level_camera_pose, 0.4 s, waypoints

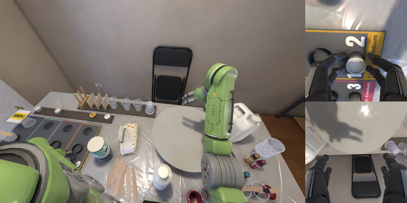R 243 482 413, 3 94 34, -99 -2 14, 126, tips 18 -74 147, 18 74 147, -18 74 147, -18 -74 147. L -498 752 173, 0 100 0, -14 0 -99, 51, tips 19 34 147, 18 -33 147, -18 -34 147, -18 33 147. Base. Camera 785, 0 75 66, 100 0 0
R561620353503594534401498514126t500500500i500500500m500500500r500500500 L376688293500600500486500401051t500500500i500500500m500500500r500500500 B500500500

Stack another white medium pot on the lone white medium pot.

L376679294500600500486500401052
